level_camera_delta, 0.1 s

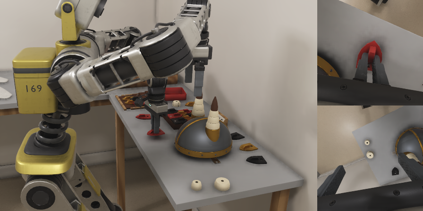R 105 317 967, 0 100 0, -13 0 99, 110. L 0 611 1290, 0 100 0, -46 0 89, 11. Base. Camera 651, 1 37 93, 100 -2 0

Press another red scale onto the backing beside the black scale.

R500500500 L493465529500501500489 B500500500
